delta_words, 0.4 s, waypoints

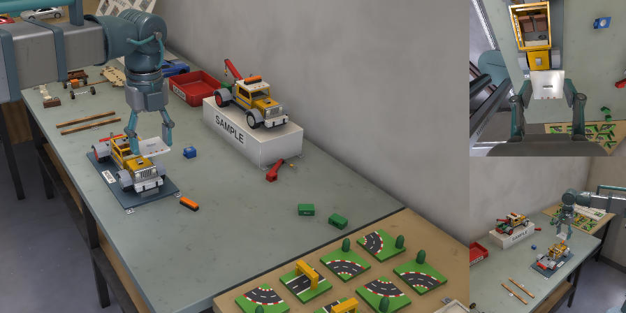R -162 496 851, 0 100 -1, 86 0 50, 57. Base. Camera 620, 1 53 85, 100 -1 0

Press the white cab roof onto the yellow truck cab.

R left 61 down 1 away 65 ccw 1 close 9 B500500500
